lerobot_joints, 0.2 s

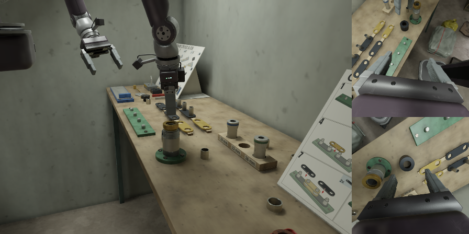R joints 14 32 45 81 37 17 -11, 469 -252 129, 18 13 -98, 59 78 21, 75. L joints -1 22 42 100 80 43 14, 403 32 219, 7 -68 -73, -99 1 -10, 94. Torso joints 887. Base. Camera -12 -846 347, 61 72 -32, 76 -65 0
{"right_j1.pos": 14.2, "right_j2.pos": 32.0, "right_j3.pos": 45.3, "right_j4.pos": 80.9, "right_j5.pos": 36.5, "right_j6.pos": 16.9, "right_j7.pos": -11.0, "right_grip.pos": 79, "left_j1.pos": -0.9, "left_j2.pos": 22.4, "left_j3.pos": 42.0, "left_j4.pos": 100.0, "left_j5.pos": 80.2, "left_j6.pos": 43.3, "left_j7.pos": 13.9, "left_grip.pos": 100, "t1.pos": 887.5, "forward.pos": 0.0, "left.pos": 0.0, "turn_left.pos": 0.0}

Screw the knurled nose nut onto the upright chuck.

{"right_j1.pos": 10.6, "right_j2.pos": 40.3, "right_j3.pos": 37.8, "right_j4.pos": 79.3, "right_j5.pos": 16.7, "right_j6.pos": 19.6, "right_j7.pos": -9.5, "right_grip.pos": 79, "left_j1.pos": -0.9, "left_j2.pos": 22.4, "left_j3.pos": 42.0, "left_j4.pos": 100.0, "left_j5.pos": 80.2, "left_j6.pos": 43.3, "left_j7.pos": 13.9, "left_grip.pos": 100, "t1.pos": 887.4, "forward.pos": 0.0, "left.pos": 0.2, "turn_left.pos": 0.0}
